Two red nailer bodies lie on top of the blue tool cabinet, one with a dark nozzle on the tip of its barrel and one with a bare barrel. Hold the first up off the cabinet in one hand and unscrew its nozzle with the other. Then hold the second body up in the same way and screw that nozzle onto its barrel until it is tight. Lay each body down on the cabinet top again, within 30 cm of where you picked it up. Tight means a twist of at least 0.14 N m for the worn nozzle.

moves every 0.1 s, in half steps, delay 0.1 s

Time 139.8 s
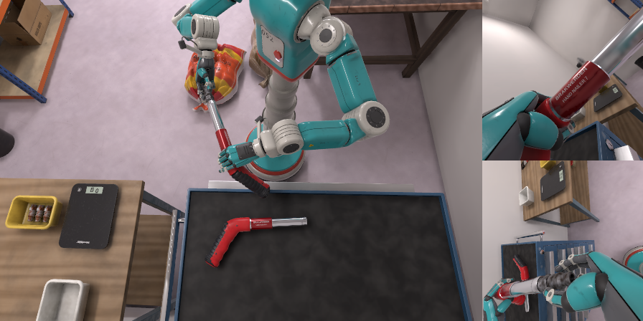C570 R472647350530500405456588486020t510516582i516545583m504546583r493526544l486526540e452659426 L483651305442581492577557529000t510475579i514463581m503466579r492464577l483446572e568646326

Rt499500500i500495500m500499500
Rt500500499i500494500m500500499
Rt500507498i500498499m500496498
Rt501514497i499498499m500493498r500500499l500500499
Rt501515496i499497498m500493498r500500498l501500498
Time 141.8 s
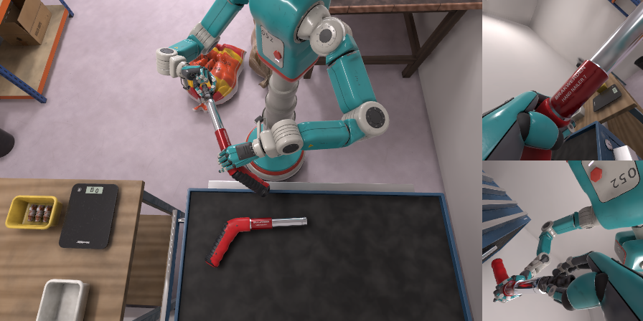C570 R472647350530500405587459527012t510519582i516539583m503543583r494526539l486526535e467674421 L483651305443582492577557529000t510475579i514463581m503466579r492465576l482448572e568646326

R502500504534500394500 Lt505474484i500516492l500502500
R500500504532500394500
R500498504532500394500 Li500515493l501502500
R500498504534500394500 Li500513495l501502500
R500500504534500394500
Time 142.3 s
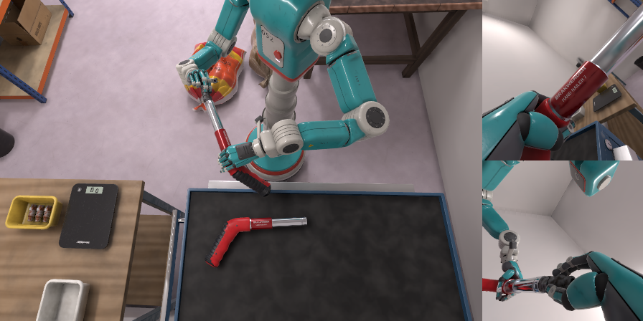C570 R472647350530500405521403507012t510519582i516539583m503543583r494526539l486526535e477681426 L483651305443582492577557529000t510475579i513464580m503466579r493465576l482450572e568646326

R500500504534500394500
R499498503534500394500t500511497i499497499m500491496r500501499l500501499 Lt505474484i500515493l500501500
R499498503534502394500t500512496i499497498m500490495 L500496504r499500500
R497498504534502394500t501514495i499496498m500489495
R497500504536502393500t501512496i500498499m500490496r500501499e468486489
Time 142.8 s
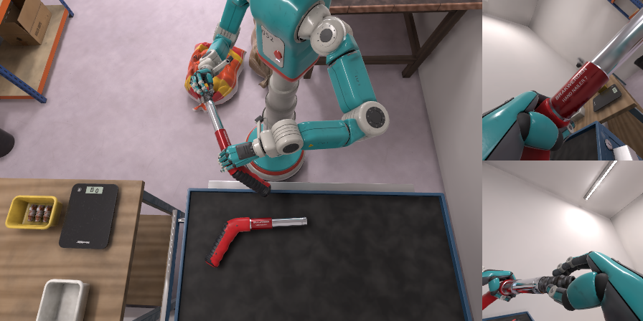C570 R472647350531500405432430478012t510520582i515539582m503543583r494527538l486527534e479682435 L483651305443582492577557529000t510475579i513464580m503466579r493465576l482451572e567646326

R500502504536500393500t502513496l500501500 Li500513495l499501500
R502502504533500401500t501510497m500492497
R503502505522500437500t500503499i500499500m500497499l500499500e494498465
Rt500499500i500501500m500501500r500499501l500499500 Le499496498
Rt500497500i500503500m500503500 L501496506i499515493r501500501l500502500
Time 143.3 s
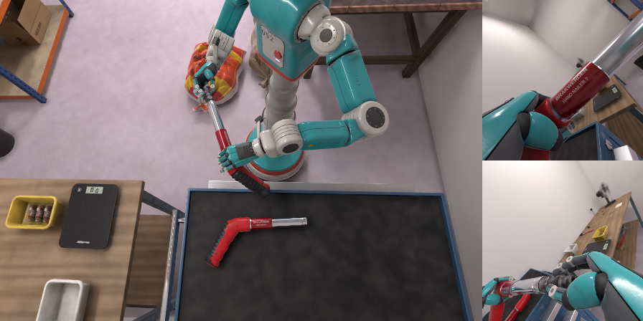C570 R472647350531500405406513470012t510520582i516539582m503544583r494528537l486527534e475680429 L483651305443582492577557529000t509475579i514463581m503466579r492465576l482451572e567646326

Rt500495500i500505500m500505500
Rt500492500i500510500m500507499r500500501l500500501
R501500502500500500500t500494500i500510500m500504499r500501503l500499503 Li499513495r500502499
Ri500506500r500500503
hold
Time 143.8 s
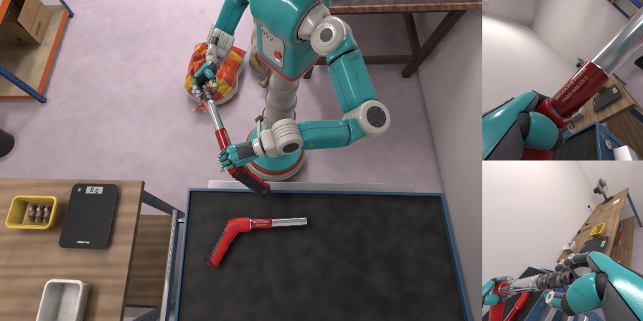C570 R472647351531500405406514470028t510512582i516549582m504551583r494527539l485526535e475680429 L483651305443581492577557529000t510475579i514464580m503466579r493464577l482452572e568645326

Rm501500500r500499503l501500503 Li498515493r500501500l500502500
R500498504497500508500
R499498503486500543500
R497498504471500581500 Li498513495
R500498504466500602500
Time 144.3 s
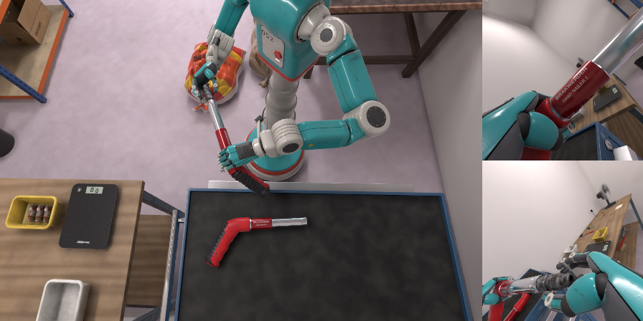C570 R472647350530500405405492470030t510511582i516551582m504551582r494526543l486526539e475681433 L483651305443581492577557529000t510475579i515464580m503466579r492464577l482452572e568645326

R502498504464500607500
R504498503464500607500 Li498515493
R504500503467500608500
R502500504467500608500
R502500504466498606500
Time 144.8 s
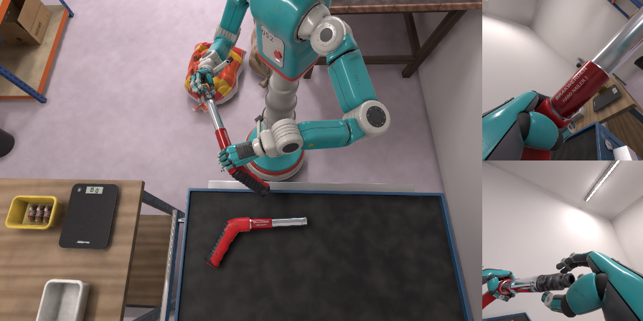C570 R472647350530500404448416484030t510511582i516551582m505551582r494526543l486526539e481683434 L483651305443581492577557529000t510475579i514464580m503466579r492464577l482453572e568645326

R503500505466498606500
R503498505464498607500
R500496504464498607500
R502496504466498606500
R503498505466500606500
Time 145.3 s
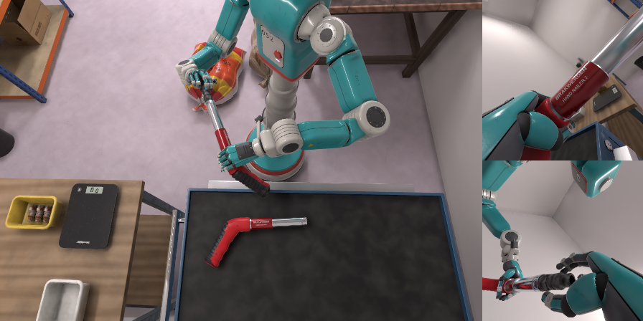C570 R472647350530500405551415516030t510511582i516551582m505551582r494526543l486526539e472678423 L483651305443581492577557529000t510475579i514464580m503466579r492464577l482453572e568645326

R503498505466500606500
R500498504466500606500
R500498504466498606500
R502498504466500606500
R502500504466500606500 Li499513495
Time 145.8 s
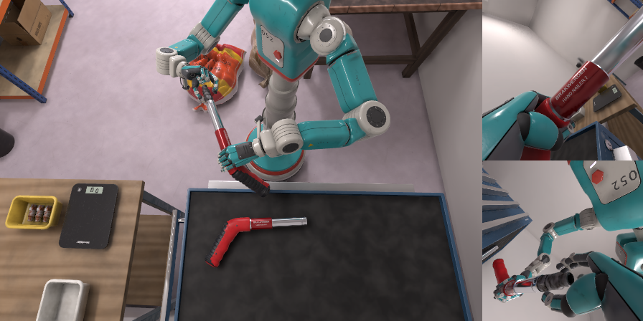C570 R472647350530500405595491530030t510511582i516551582m505551582r494526543l486526539e462670420 L483651305443581492577557529000t510475579i514464580m503466579r492464577l482453572e568645326

R502500504466500606500
R500498504466500606500e479474502
R500498504466500606500 Li500515493
R502498504466500606500
R502498504466500606500
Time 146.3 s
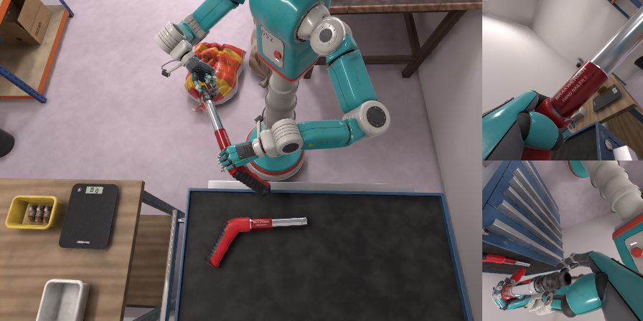C570 R472647350530500405556581518030t510511582i516551582m505551582r494526543l486526539e455662421 L483651305443581492577557529000t510475579i513463581m503466579r492465577l482453572e568645326

R500498504466500606500
R499498503466500606500 Li500513495l500501500
R499498503467500599500
R502498504478500563500
hold
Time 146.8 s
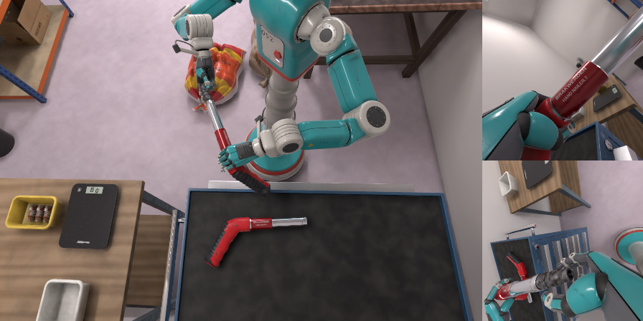C570 R472647350530500405464593489030t510511582i516551582m505551582r494526543l486526539e452659425 L483651305443581492577557529000t510475579i514463580m503466579r492465577l482453572e568645326

R500500504499500503500
hold
R499498503
R496496502
R495496503
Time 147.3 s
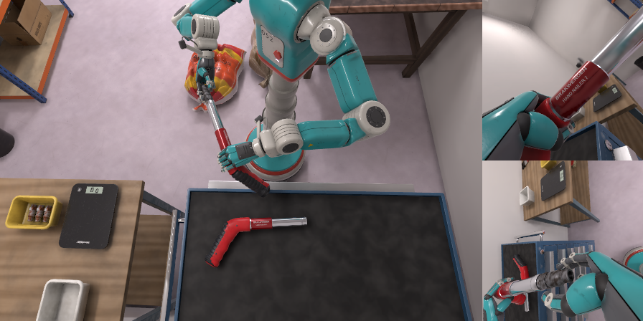C570 R472647351531500405455588486030t510511582i516551582m505551582r494526543l486526539e452659426 L483651305443581492577557529000t510475579i514463581m503466579r492465577l482453572e568645326

R496496502
R499498503
hold
Rt500505500i500496500m500495500
hold
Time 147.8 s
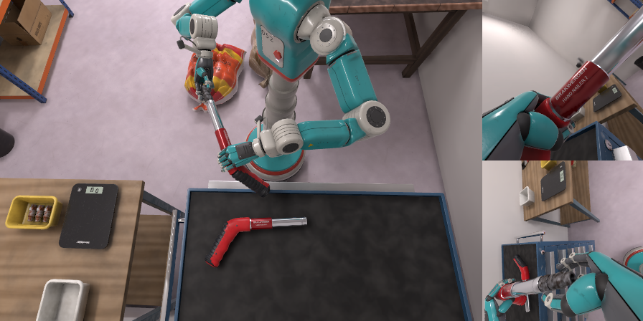C570 R471647350531500405455588486030t510511582i516551582m505551582r494526543l486526539e452659426 L483651305443581492577557529000t510475579i514463581m503466579r492465577l482453572e568645326

Rt500505500i500496500m500495500
Rt500504500i500496500m500495500
Rt500504500m500495500
Rt500504500i500497500m500495500
Rt500499500i500496501m499500500
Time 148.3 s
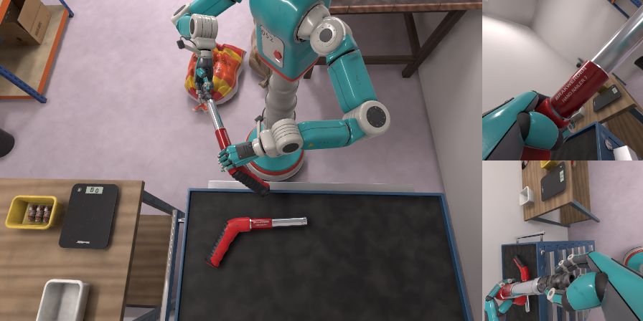C570 R471647350531500405455588486017t510517582i516544582m505544583r494526543l486526539e452659426 L483651305443581492577557529000t510475579i514463581m503466579r492465577l482453572e568645326

Rt500499500
Ri500495500
Ri500493500
Ri500493500
Rt500503500i499496500m501499500
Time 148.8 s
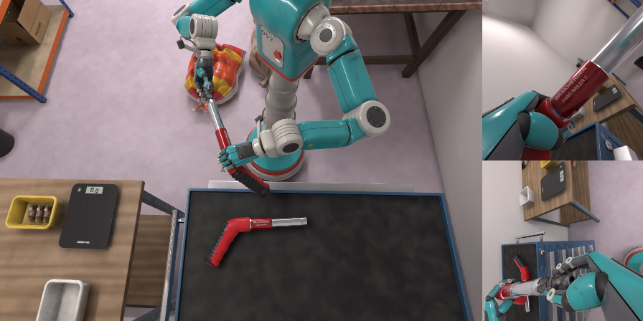C570 R471647350531500405455588486016t510516582i516538584m504544583r494526543l486526539e452659426 L483651305443581492577557529000t510475579i514463581m503466579r492465577l482453572e568645326

Rt501508498i499497498m500497499
Rt501509498i499497498r500500498l500500498
R501498502501500493500t501510498i499496498m500495499
R499500503514500457500t500511498i499496498m500495499
R500500504528500417500t500513497i499496498r500500498l500500498
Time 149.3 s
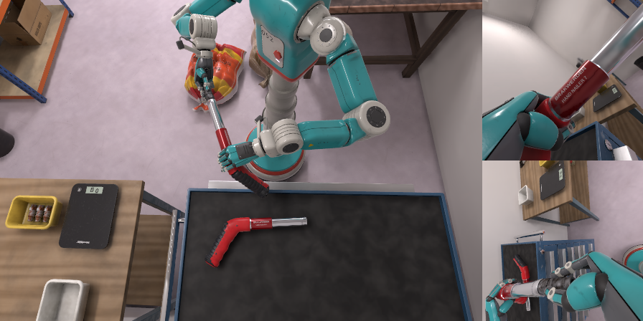C570 R471647350530500405460591487012t510517582i516535583m504542583r494526542l486526538e452659426 L483651305442581492577557529000t510475579i514463581m503466579r492464577l482453572e568645326

R502498504533500396500t501514496i499497498
R502498504534500394500t503514496i499497498m500495498r500500498
R502498504534500394500i499497498r500500498l500501499e516518479
R502498504534500394500
R502498504534500394500 Li499514494r500502499l501501500
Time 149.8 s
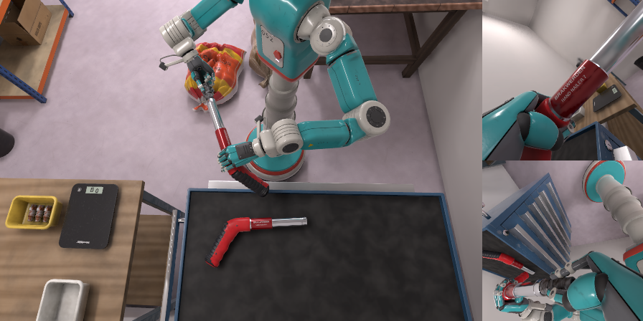C570 R471647350530500405550585516011t508518582i515534583m504542583r494526539l486526535e454660422 L483651305443581493577557529000t510475579i514463581m503466579r492464577l482453572e568645326

R500498504534500394500
R500498504534500394500
R502498504534500394500
R502500504534500394500
R500500504532500394500
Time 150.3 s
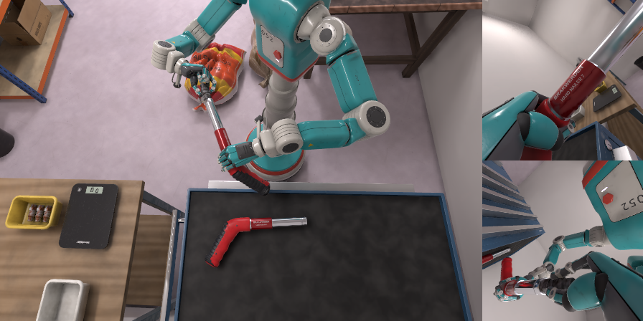C570 R471647350530501405595499530011t508518582i515534583m504542583r494526538l486527535e459667420 L483651305443582492577557529000t511475579i512463580m503466579r492466577l482454572e568645326

R500498504532502394500t504513496i500498498m499493497r500501499l500501499e545540504
R502498504534500394500 Li501515494
R503500505534500394500i500498498
R500500504534500394500i499498498r499501499
R500498504534500394500i499498498 L501496506i501516493l499500500
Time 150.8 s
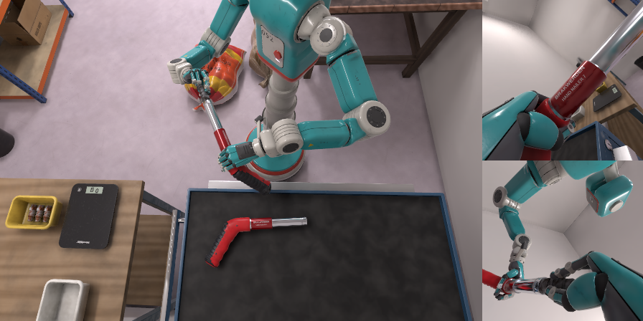C570 R471647350530500405540409512010t510518582i516534583m503542583r494528537l486528534e474679424 L483651305443582492577557529001t510475579i512463581m503466579r492466576l482454572e568645326

R500498504534500394500t503515496i499497498m500493497
R500500504534500394500t503516495i499497498m500492497
R500500504534502394500t503513496i500499498m500494497
R500498504534502394500 Lr500500501l500501500
R499498503534502394500i499497498m500493497
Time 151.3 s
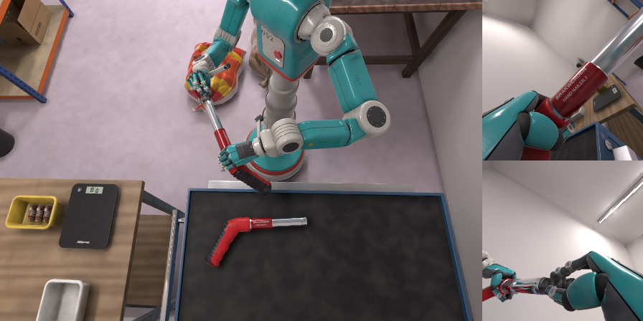C570 R471647350531500405455412485010t510519582i516535583m503543583r493528537l486528534e480683432 L483651306443582492577557529000t510475579i513463580m503466579r492466576l482454572e568645326

R497498504533500392500t502513496i498495498m500491496e465486506
R497500504534502394500t501513496m500490496
R499502503534502394500t501510498i499496499m500491497 Lr500502499
R502502504533500401500t501508498i500497499m500493497e492494457
R503502505522498437500t501503499i500499499m500498499
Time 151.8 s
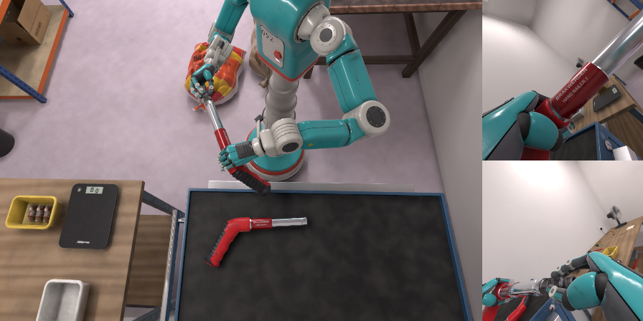C570 R471647350530499405405494470010t509519582i516536583m504543583r493528537l486528534e475681432 L483651306443582492577557529000t509475579i513464580m503466579r492465577l482454572e568645326

Rt501499500i500501500m500501500 Li500514494
Rt501497500i500504500m500503500
R500498504500502500500t501495500i500505500m500504500
Rt500491499i501516499m500508499r500500502l500499502
Rt500495500i499513500m500505500r500499502
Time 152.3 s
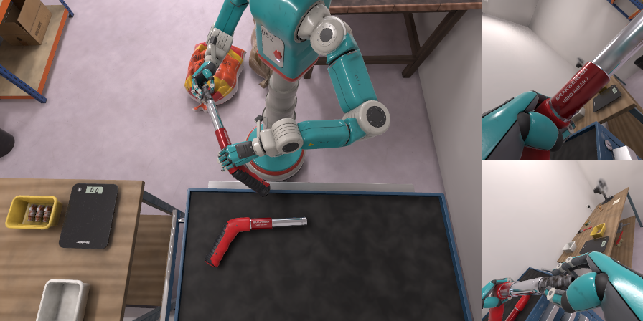C570 R471647350530500405406514470019t510515582i516540583m504548583r493528537l486528534e474680429 L483651306443581492577557529000t509475579i514464580m503466579r492466577l482454572e568645326

Ri499508500m500502500r500499505l500499503
R499500503497500508500r500500503
R499498503486500543500r500500502
R497498504474500582500r500500501l500500501
R498498505467500604500r500500501
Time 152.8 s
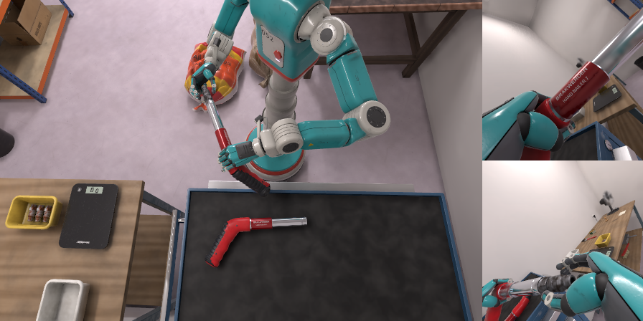C570 R471646350530500405405493470030t510511582i515551583m504551583r493527541l485526538e475680430 L483651306443581492577557529001t510475579i514464580m503466579r492466577l482454572e568645326

R502498504464500607500r500500501
R504500503464500607500r500500501
R504500503467498608500l501500501
R502500504467498608500
R502500504466498606500
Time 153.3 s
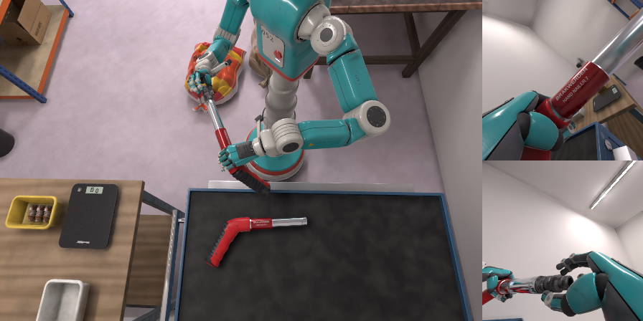C570 R471647350530501405457411486030t510511582i515551583m504551583r493527543l486526539e480682434 L483651306443581492577557529001t510475579i514464580m503466579r492466577l482454572e568645326

R502498504465498605500l500499500
R503498505464498607500r500499501e466482454
R503498505464498607500
R503498505464498607500
R500496504466500606500
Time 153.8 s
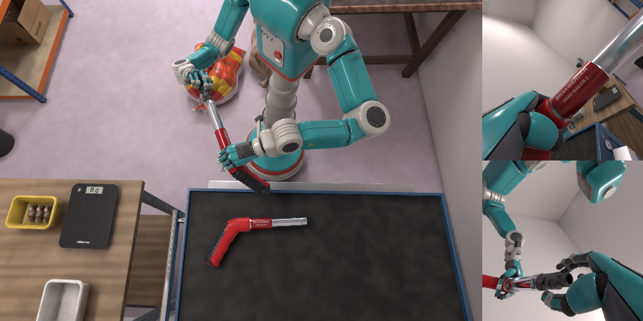C570 R471647350530500405559421519030t510511582i515551583m504551583r493526544l486526539e472678422 L483651306443581492577557529001t510475579i514464580m503466579r492466577l482454572e568645326

R500498504466500606500
R502498504466500606500
R503498505466500606500
R503498505466500606500e466464490
R502498504466500606500
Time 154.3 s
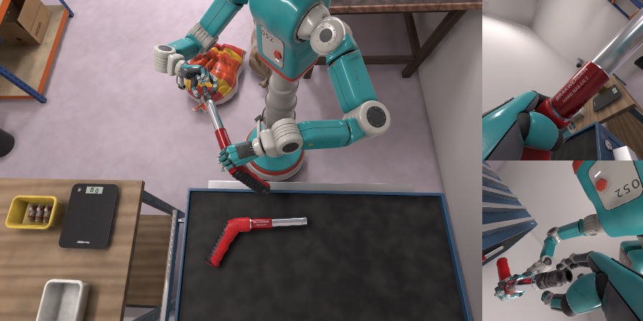C570 R471647350530500405595512530030t510511582i515551583m504551583r493526544l486525539e460668419 L483651306443581492577557529001t510475579i514464580m503466579r492466577l482454572e568645326

R502498504466500606500
R500498504466500606500
R500498504466500606500
R500498504466500606500
R502498504466500606500e491488509
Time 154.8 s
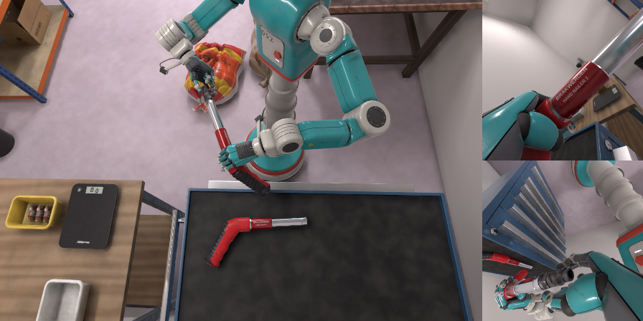C570 R471647350530500405548587515030t510511582i515551583m504551583r493526544l486525539e455662421 L483651306443581492577557529001t510475579i514464580m503466579r492466577l482454572e568645326

R502500504466500606500
R499500503466500606500
R499498503469500598500
R500496504479500562500
R500498504492500524500
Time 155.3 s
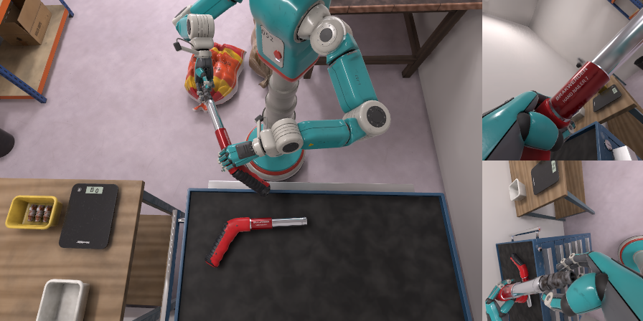C570 R471647350530500405457589487030t510511582i515551583m504551583r493526544l486525539e453660425 L483651306443581492577557529001t510475579i514464580m503466579r492466577l482454572e568645326

hold
hold
R502500499
Rt500505500i500495500m500494500
R500500500
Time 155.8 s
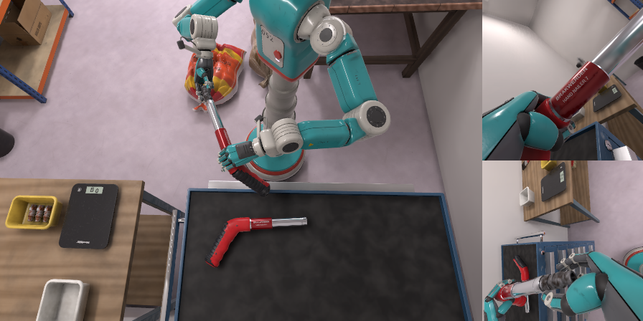C570 R471647350530500405455588486030t510511582i515551583m504551583r493526544l486525539e453660425 L483651306443581492577557529001t510475579i514464580m503466579r492466577l482454572e568645326

Rt500505500i500495500m500494500
Rt500505500i500495500m500494500
Rt500504500i500495500m500494500
Rt500504500i500495500
R502498504t499500500i500495500m500499499
